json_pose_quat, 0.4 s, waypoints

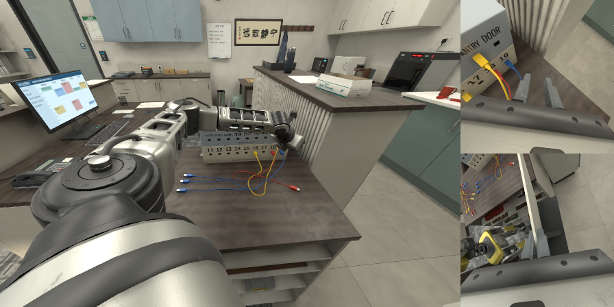R 452 -323 330, 4 58 -82, 77 -54 -35, 4. L 618 364 148, 68 3 -73, 4 -100 -1, 28. Base. Head 55 35. Camera 91 72 503, 47 67 -57, 82 -57 0
{"right": {"position": [0.452, -0.323, 0.330], "rotation": [0.267, -0.865, -0.398, -0.146], "gripper": 0.004}, "left": {"position": [0.618, 0.364, 0.148], "rotation": [0.009, -0.931, -0.016, -0.364], "gripper": 0.028}, "base": [0.000, 0.000, 0.000], "head": [0.961, 0.612]}

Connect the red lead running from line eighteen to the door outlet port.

{"right": {"position": [0.451, -0.323, 0.331], "rotation": [0.270, -0.865, -0.397, -0.145], "gripper": 0.000}, "left": {"position": [0.599, 0.337, 0.124], "rotation": [-0.087, -0.908, 0.233, -0.336]}}
